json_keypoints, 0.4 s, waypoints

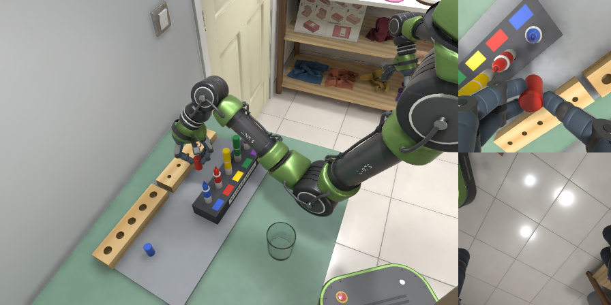R 660 -186 82, 0 0 -100, 100 0 0, 126, tips 0 -75 146, 12 74 147, -12 74 147. L 424 595 198, 1 -1 -100, -3 100 -1, 14, tips 0 15 145, 12 -16 147, -12 -16 147. Base. Camera -204 572 935, 64 -8 -76, -20 -98 -8
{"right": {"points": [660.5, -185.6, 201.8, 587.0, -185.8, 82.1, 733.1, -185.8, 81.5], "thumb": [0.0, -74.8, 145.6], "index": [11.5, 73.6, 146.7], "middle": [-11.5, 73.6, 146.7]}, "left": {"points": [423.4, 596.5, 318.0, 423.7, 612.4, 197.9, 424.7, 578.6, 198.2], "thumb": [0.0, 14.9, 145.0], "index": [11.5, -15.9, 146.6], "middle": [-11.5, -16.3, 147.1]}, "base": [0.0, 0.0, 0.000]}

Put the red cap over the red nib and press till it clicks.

{"right": {"points": [660.5, -186.0, 201.5, 587.2, -186.0, 81.6, 733.3, -186.0, 81.4]}, "left": {"points": [412.3, 551.6, 330.0, 412.1, 558.9, 209.8, 412.8, 538.0, 210.3], "thumb": [0.0, 6.1, 141.6], "index": [11.5, -8.0, 143.8], "middle": [-11.5, -7.4, 144.1]}}
